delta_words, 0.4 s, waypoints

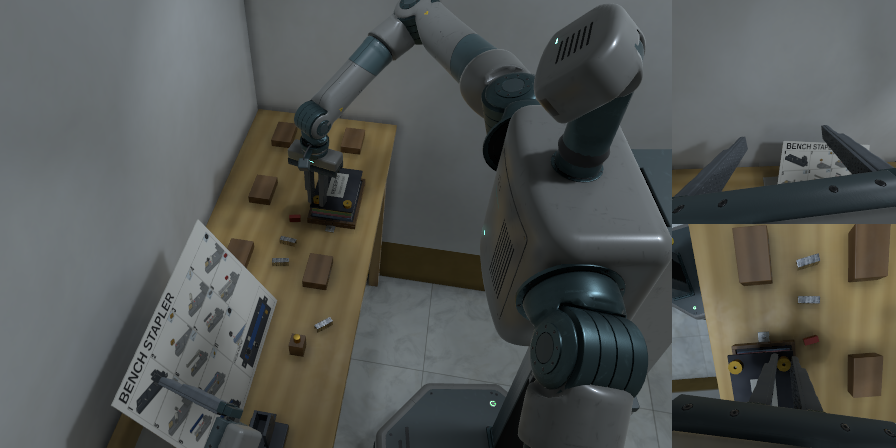R -57 1130 1088, 0 100 0, -91 0 41, 22. L -266 817 335, -81 30 51, 36 -43 83, 128. Base. Camera 1203, -1 75 66, 100 1 0

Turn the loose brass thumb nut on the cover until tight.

R up 1 away 1 cw 13 close 9 L right 0 B500500500
